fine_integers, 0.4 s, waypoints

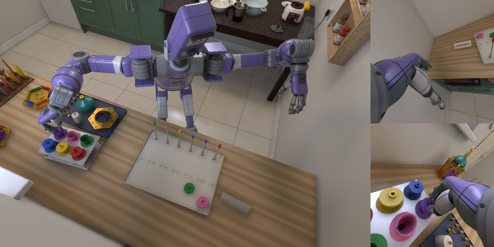R 315 -619 121, 1 -1 -100, 7 -100 1, 6, tips 16 35 124, 24 58 125, 6 55 125, -11 43 56. L 411 442 300, 0 0 -100, -100 0 0, 96, tips 15 12 123, 21 -106 124, 4 -106 125, -13 -107 122. Base. Camera 904 -128 944, -55 13 -83, 15 99 5
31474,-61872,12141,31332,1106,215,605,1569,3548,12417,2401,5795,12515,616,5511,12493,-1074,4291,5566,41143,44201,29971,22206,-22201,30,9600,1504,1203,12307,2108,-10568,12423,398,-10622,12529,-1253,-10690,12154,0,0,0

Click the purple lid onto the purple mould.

31438,-61927,12311,31383,1110,37,1158,1568,3317,12422,2400,6050,12521,613,5858,12539,-1078,4298,5568,41251,44016,30049,22211,-22208,1,9600,1504,1203,12307,2108,-10568,12423,398,-10622,12529,-1253,-10690,12154,10,13,1
